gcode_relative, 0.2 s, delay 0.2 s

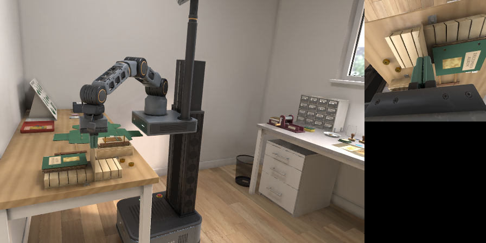R 489 446 141, 2 0 -100, 100 -1 2, 1. Base. Camera 613 1355 460, -47 -85 -23, -88 47 8

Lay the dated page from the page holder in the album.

G91 G1 X-1.5 Y-2.3 Z30.6 A0.3 B0.7 C-0.5 S0.0
